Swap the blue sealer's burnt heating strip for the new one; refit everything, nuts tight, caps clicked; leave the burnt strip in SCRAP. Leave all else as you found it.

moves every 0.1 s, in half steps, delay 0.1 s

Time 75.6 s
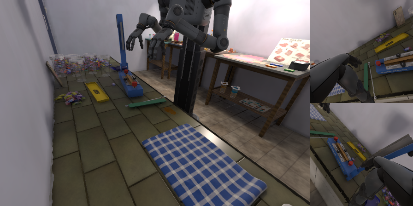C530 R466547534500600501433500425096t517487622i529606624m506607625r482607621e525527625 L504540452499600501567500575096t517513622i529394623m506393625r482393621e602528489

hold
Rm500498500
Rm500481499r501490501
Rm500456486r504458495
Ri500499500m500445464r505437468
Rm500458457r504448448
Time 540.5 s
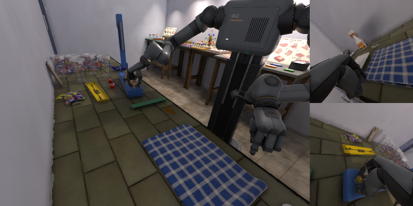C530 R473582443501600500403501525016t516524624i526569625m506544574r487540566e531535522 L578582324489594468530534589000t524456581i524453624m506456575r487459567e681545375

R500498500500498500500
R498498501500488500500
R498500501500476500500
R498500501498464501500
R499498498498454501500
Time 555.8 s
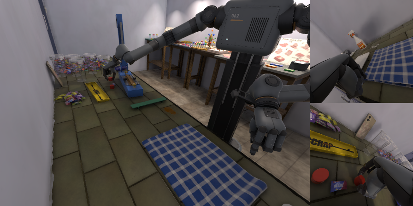C530 R423592490499599512400498510009t511528622i525563624m506544565r487541558e526526526 L578582324489594468530534589000t524456581i524453624m506456575r487459567e681545375

R523458510500494500500e508470548
R543450517500488500500t514536484r500501499e518456572
R567444527500482500500
R582442534498478501500
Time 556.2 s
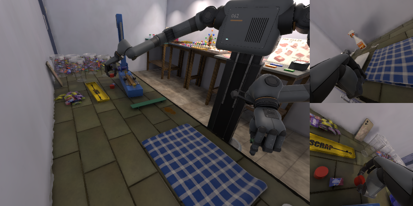C530 R430583493498599512400497503010t512528623i525564624m506545564r486543557e530517541 L578582324489594468530534589000t524456581i524453624m506456575r487459567e681545375

R584446531500476500500
R574456524499478498500
R556474516499484498500
R537492511499490498500
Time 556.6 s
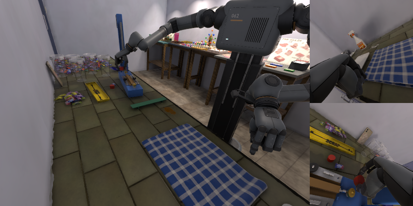C530 R445573499495599511401497489011t514527623i525564624m506545564r486543556e537504554 L578582324489594468531534589000t524456581i524453624m506456575r487459567e681545375

R520512507499494498500
R508522503
R503518501
R500506500
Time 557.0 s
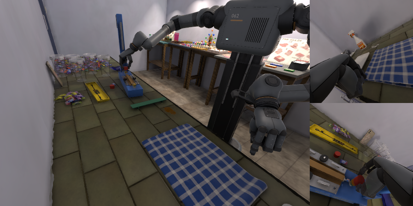C530 R450575500496599511401498484011t514527623i525564624m506545564r486543556e541503558 L578582324489594468530534589000t524456581i524453624m506456575r487459567e681545375

hold
hold
Rt512538484
hold
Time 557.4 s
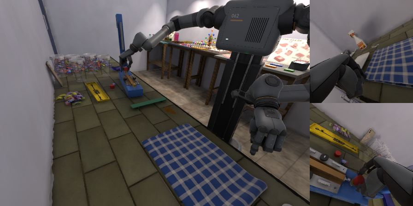C530 R450576500496599511401498484011t515527623i525564624m506545564r486543556e541503558 L578582324489594468530534589000t524456581i524453624m506456575r487459567e681545375

hold
R501506497501500502500
R500514496
R501516497e497502497
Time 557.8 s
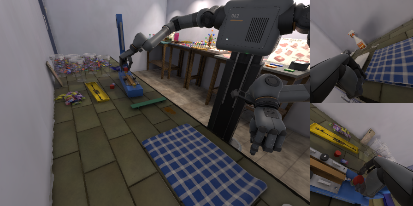C530 R450577500495599511401497484012t517526623i525564624m506545564r486543556e541504557 L578582324489594468530534589000t524456581i524453624m506456575r487459567e681545375

R500514500e497500497
R501512502e499506498
R500512500
hold
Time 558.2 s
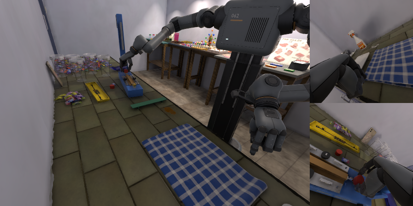C530 R450580500495599511401497484012t517526623i525564624m506545564r486543556e541505557 L578582324489594468530534589000t524456581i524453624m506456575r487459567e681545375

hold
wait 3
Rt504521494i498481493
Rt500499500i500499500
Ri500501500
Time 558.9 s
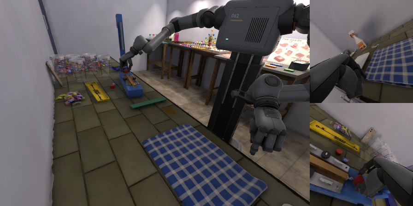C530 R450580500495599511401497484012t516526623i525564625m506545564r486543556e541505557 L578582324489594468530534589000t524456581i524453624m506456575r487459567e681545375

Rt501499500i500501500
Rt501499500i500501500
Rt501498500i500502500
Rt501491500i501509500m500499504r500498504
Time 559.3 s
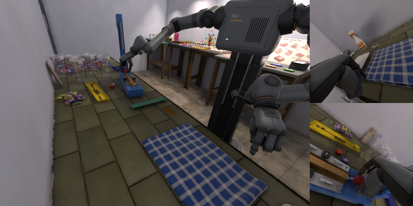C530 R450580500495599511401497484016t516523624i525567625m506545564r486543556e541505557 L578582324489594468530534589000t524456581i524453624m506456575r487459567e681545375

Rt500492500i501511500m500500506r500497506
Rt500496500i501506500m500500506r500497507
Rm500500506r500499506
Rm500500505r500500504
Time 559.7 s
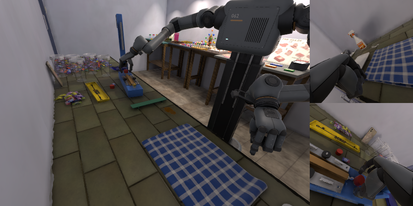C530 R450580499495599511401497484027t517516624i526576625m506544569r487540562e541505557 L578582324489594468530534589000t524456581i524453624m506456575r487459567e681545375

Rt500501500i500499500m500500504
R500494500r500500501
R500482500r500500501
R503472501
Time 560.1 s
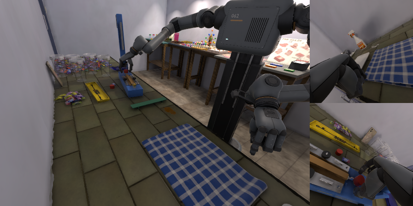C530 R450579499495599511401497484026t517517624i526575625m506544575r487540566e541504557 L578582324489594468530534589000t524456581i524453624m506456575r487459567e681545375

R505468502
R513476506
R524488512502498499500
R532498515
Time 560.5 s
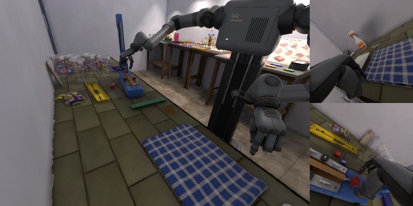C530 R452574500495599511401497483026t517518624i526575625m506544575r487540567e543501560 L578582324489594468530534589000t524456581i524453624m506456575r487459567e681545375

R531500513
R521500509
R509500505
hold
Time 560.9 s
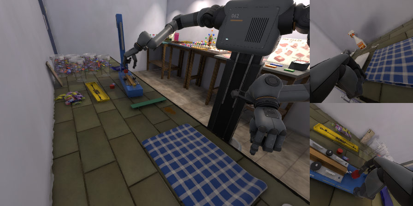C530 R457574503495599511402497483026t517518624i526575625m506544575r487540567e547501562 L578582324489594468530534589000t524456581i524453624m506456575r487459567e681545375

hold
hold
hold
R501508497
R503516497
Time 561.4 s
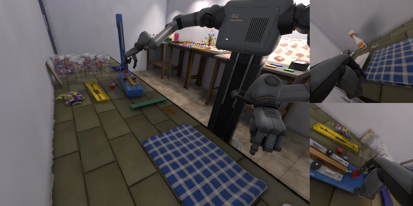C530 R457574503495599512402497483026t517518624i526575625m506544575r487540567e547501562 L578582324489594468530534589000t524456581i524453624m506456575r487459567e681545375

R501522497e497504497
R503526501
R504534500
R505540502
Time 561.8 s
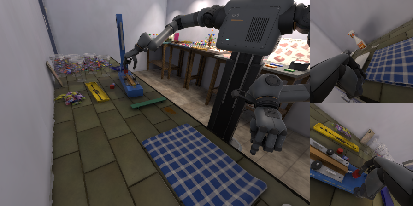C530 R457575502493599511402495483025t517518624i526574624m506544575r487540567e546502562 L579582324488594468530534589000t524456581i524453624m506456575r487459567e681545375

R505540502i500502501
R507540501
Ri500503502 L495502498
hold
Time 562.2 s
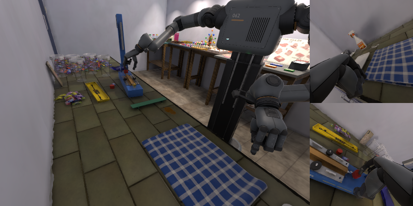C530 R457575502491599510402493483025t517518624i526573624m506544575r487540567e547503562 L579582324488594468530534589000t524456581i524453624m506456575r487459567e681545375

Ri500504502
hold
R504538500
R504532500i501505502
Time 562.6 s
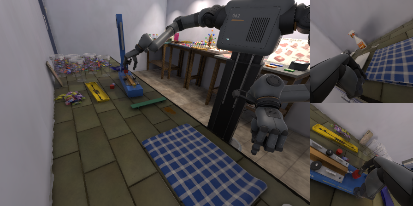C530 R457575502491599510402492483025t517518624i526573624m506544575r487540567e547504562 L579582324488594468530534589000t524456581i524453624m506456575r487459567e681545375

R504522500
R503510501
R501500502i501506502 L494502500
R501496502
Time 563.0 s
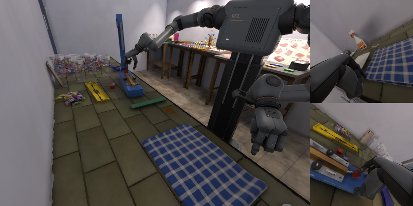C530 R457575502494599511402496483026t517518624i526575626m506544575r487540567e547502562 L579582323489594468530534589000t524456581i524453624m506456575r487459567e682545375

R499492503
R501492502501500497500i500501499
R501496504i500497498 L498498501
Ri500496498
